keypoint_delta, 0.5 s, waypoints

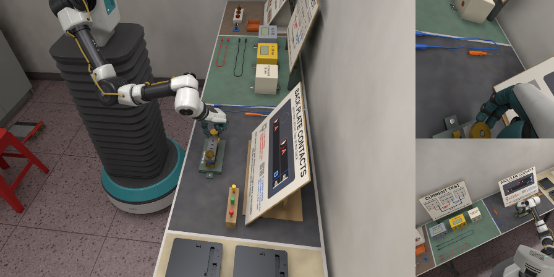R -18 789 817, -1 100 -2, 84 1 54, 31, tips 15 23 124, 24 70 125, 6 70 125, -10 41 64, -22 39 59. Base. Camera 877, -4 71 70, 100 5 0

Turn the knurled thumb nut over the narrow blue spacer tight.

R500499497533501487471500523t500500500i500499500m500500500r500499502l500500500
